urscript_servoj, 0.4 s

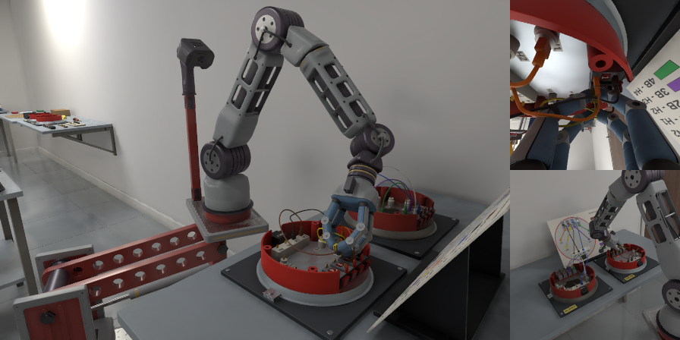R joints 62 25 116 -61 53 45, 398 -528 78, -57 -40 -71, 50 -86 9, 0, tips 18 -8 145, 18 7 145, -18 8 146, -18 -7 147. Torso joints 285. Base. Camera 22 -1037 414, 34 90 -27, 93 -36 -2
servoj([1.0830, 0.4362, 2.0230, -1.0694, 0.9176, 0.7909])
rq_move(255)
set_thumb([0.018, -0.008, 0.145])
set_index([0.018, 0.007, 0.145])
set_middle([-0.018, 0.008, 0.146])
set_ring([-0.018, -0.007, 0.147])
set_torso([0.285])
set_base([0.000, 0.000, 0.0000])

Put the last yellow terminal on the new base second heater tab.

servoj([1.0855, 0.4380, 2.0230, -1.0747, 0.9162, 0.7928])
set_thumb([0.019, 0.017, 0.132])
set_index([0.018, -0.026, 0.124])
set_middle([-0.018, -0.026, 0.124])
set_ring([-0.018, 0.028, 0.123])
set_base([0.000, 0.000, -0.0001])
